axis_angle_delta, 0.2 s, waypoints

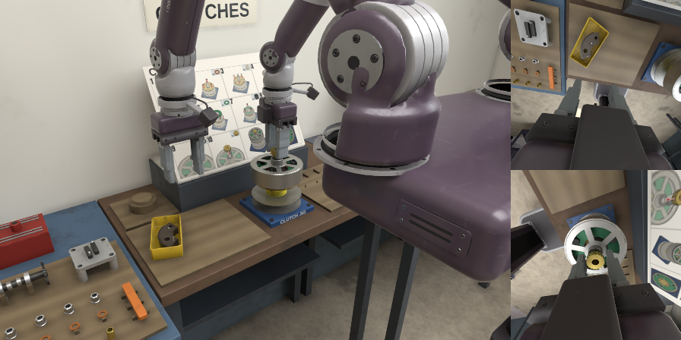R 471 3 164, -1 0 -100, 99 -12 -1, 38. L 439 263 195, -1 1 -100, 0 -100 -1, 52. Base. Camera -197 532 532, 74 -51 -44, -57 -82 -1

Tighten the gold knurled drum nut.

right position: 0.0 0.0 0.0; rotation: 0.01 0.01 1.00 26.5
left position: 0.0 0.0 0.0
base: 0.0 0.0 0.0
